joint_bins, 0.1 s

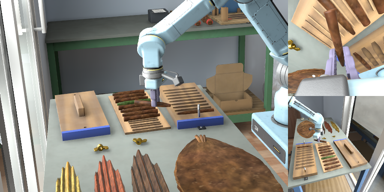R joints -17 32 -15 96 -7 63 12, 578 64 80, -1 0 -100, -51 -86 0, 15. Torso joints 396. Camera 813 1495 627, -13 -93 -34, -99 16 -5

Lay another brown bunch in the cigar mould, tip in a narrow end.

120 125 117 133 133 129 162 42 128
